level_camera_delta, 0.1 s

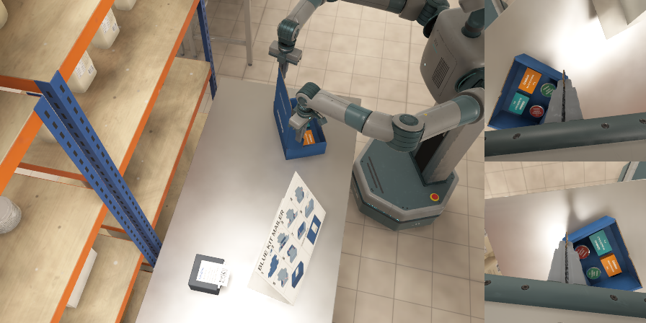R 106 1417 1280, -6 100 0, 88 5 -47, 2. L 160 1419 955, -6 100 -1, -68 -5 -74, 2. Base. Camera 1626, -4 86 51, 100 5 0

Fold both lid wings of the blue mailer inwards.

R518501487496539502498 L513501518503461504498 B500500500
